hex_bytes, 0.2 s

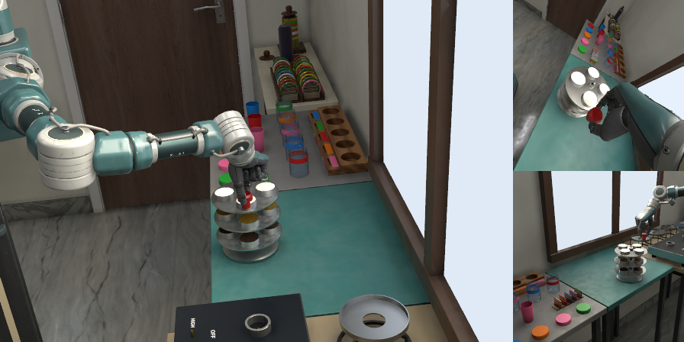R -89 730 1318, 1 100 0, 19 0 98, 16, tips 15 26 124, 15 68 125, 7 44 63, -10 41 57, -22 41 52. Base. Camera 1745, -4 46 89, 100 9 0

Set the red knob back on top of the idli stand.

8A7A70759800800800FE88008008008008008008008008008008008007FB80D7F5800800800
